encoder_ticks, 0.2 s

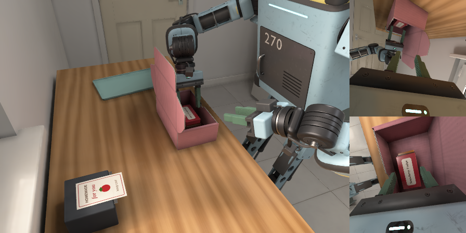R joints 76 29 -73 106 73 -80 -19, 424 -34 942, 0 34 -94, 100 0 0, 63. L joints 17 36 6 127 91 -72 141, 396 198 1059, 35 -86 -36, 93 37 2, 39. Torso joints 494. Base. Camera 727 626 1434, -28 -75 -60, -94 35 1
2908,2375,1218,3249,2884,1142,1835,63,2240,2463,2114,3495,3086,1227,3647,39,494,0,0,2048

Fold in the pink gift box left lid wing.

2919,2397,1238,3273,2917,1131,1909,63,2241,2463,2112,3495,3084,1227,3649,39,494,0,0,2048
